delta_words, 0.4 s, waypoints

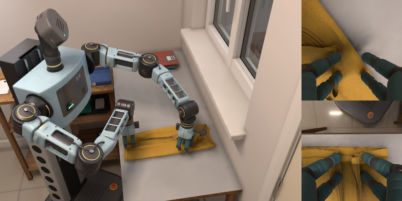R -138 1089 984, 0 100 0, -15 0 99, 30, tips 18 -23 131, 19 23 131, -19 23 131, -19 -23 131. L 126 1088 950, -2 100 -5, -41 -5 -91, 31, tips 19 23 131, 19 -24 131, -19 -24 131, -19 24 131. Base. Camera 1119, -2 65 76, 100 3 0

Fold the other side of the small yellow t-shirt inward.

R right 1 down 1 away 3 tipaway 0 close 10t500505500i500495500m500495500r500505500 L up 13 tipaway 0 close 1t500500500i500500500m500500500r500500500 B500500500
